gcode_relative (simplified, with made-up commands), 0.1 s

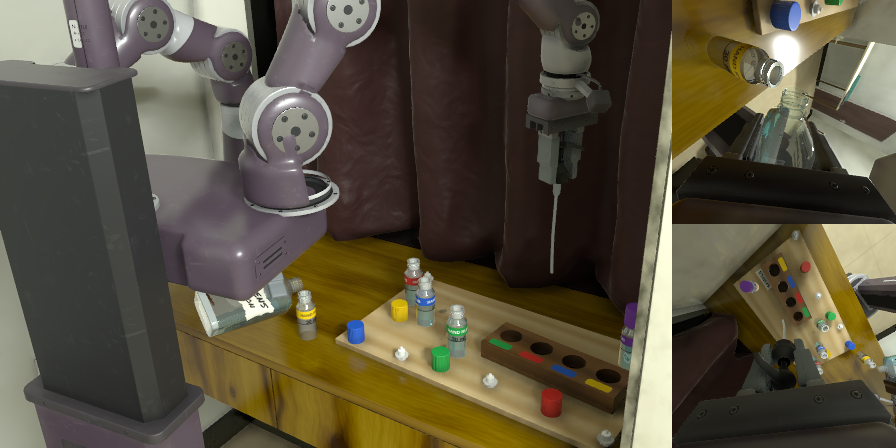R 359 -483 340, -1 1 -100, -81 58 1, 30. L 196 -47 105, -56 -60 -57, -29 -50 82, 56. Base. Camera -734 -704 770, 79 44 -42, 46 -88 -6

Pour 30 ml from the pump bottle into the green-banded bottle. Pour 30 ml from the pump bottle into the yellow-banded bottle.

T1 G91 G1 X0.0 Y0.0 Z0.0 A0.0 B0.0 C0.0 S23.9
T2 G91 G1 X0.0 Y0.0 Z0.0 A0.0 B0.0 C0.0 S46.3
